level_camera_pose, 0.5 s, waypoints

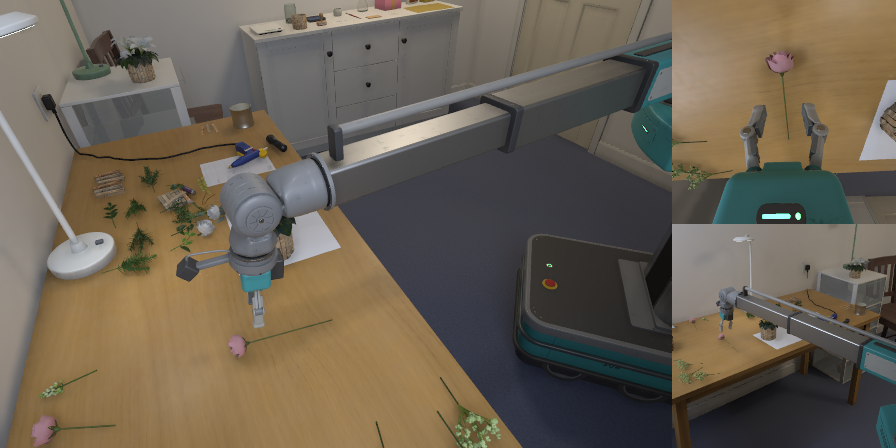R -156 488 419, -14 99 -6, -33 1 94, 40. Camera 576, -4 61 79, 100 6 0
R461622355486599494467501594040

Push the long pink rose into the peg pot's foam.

R461641355486599494467501594040
